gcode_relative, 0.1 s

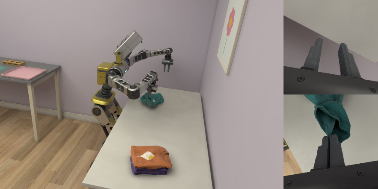R 348 -114 932, -9 19 -98, 98 -13 -12, 2. L 445 427 1002, 0 -1 -100, -96 -28 0, 29. Base. Camera 530 -1844 1735, -13 90 -41, 98 18 8

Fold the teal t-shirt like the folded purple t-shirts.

T1 G91 G1 X-5.7 Y1.6 Z-2.1 A-0.9 B0.7 C-2.1 S5.4
